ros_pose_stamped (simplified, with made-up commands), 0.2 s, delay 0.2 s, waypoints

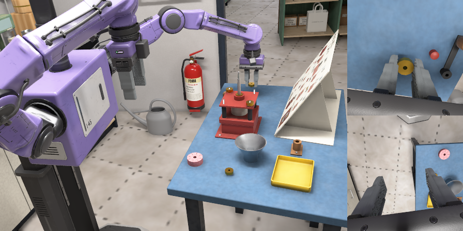R 340 -152 368, 0 0 -100, 0 100 0, 66. L 597 497 69, -1 -1 -100, -99 13 1, 26. Base. Camera 634 -855 710, -24 83 -50, 97 22 -11
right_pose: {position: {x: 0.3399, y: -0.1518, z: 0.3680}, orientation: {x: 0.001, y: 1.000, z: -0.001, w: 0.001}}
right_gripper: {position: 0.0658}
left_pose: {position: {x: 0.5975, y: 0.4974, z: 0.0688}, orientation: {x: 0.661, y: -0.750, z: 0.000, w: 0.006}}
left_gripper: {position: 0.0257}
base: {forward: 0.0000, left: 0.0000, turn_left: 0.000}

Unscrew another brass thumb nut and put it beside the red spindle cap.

right_pose: {position: {x: 0.3399, y: -0.1514, z: 0.3681}, orientation: {x: -0.001, y: 1.000, z: -0.001, w: 0.002}}
left_pose: {position: {x: 0.5964, y: 0.5109, z: 0.0180}, orientation: {x: 0.611, y: -0.792, z: 0.003, w: 0.001}}
left_gripper: {position: 0.0002}
